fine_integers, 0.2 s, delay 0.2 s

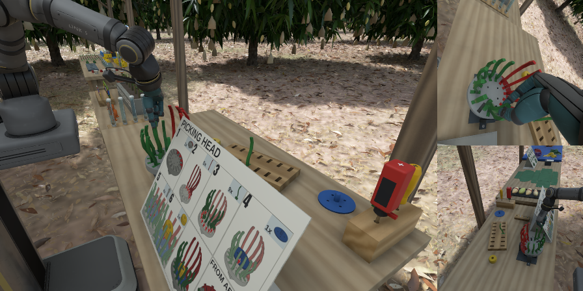R 384 -299 230, -13 -17 -98, 62 76 -21, 0, tips 13 30 104, 14 46 105, 6 37 54. Base. Camera 237 -924 479, 43 77 -46, 87 -49 0
38387,-29913,23030,-10227,-28807,3114,0,1282,3037,10428,1361,4633,10498,575,3743,5414,0,0,0

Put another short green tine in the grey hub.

38237,-30239,20508,-10408,-28764,3169,47,1282,3737,10128,1437,4029,10285,575,3743,5314,-3,7,0
